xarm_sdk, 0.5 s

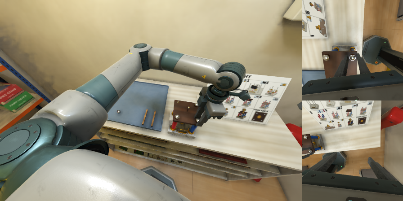R 527 -372 355, 0 0 -100, 0 -100 0, 128. L 460 -53 166, 0 0 -100, -92 -40 0, 34. Head 28 49. Camera 125 34 608, 58 31 -75, 47 -88 0
right.set_servo_cartesian([527.2, -372.4, 355.0, -180.0, 0.1, 0.0])
right.set_gripper_position(850)
left.set_servo_cartesian([459.6, -53.0, 166.1, -179.9, -0.1, -66.3])
left.set_gripper_position(223)
head.move(27.8, 48.7)

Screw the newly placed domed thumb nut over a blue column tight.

right.set_servo_cartesian([527.2, -372.5, 355.0, -180.0, 0.1, 0.0])
left.set_servo_cartesian([460.6, -53.5, 167.1, -180.1, -0.3, 8.4])
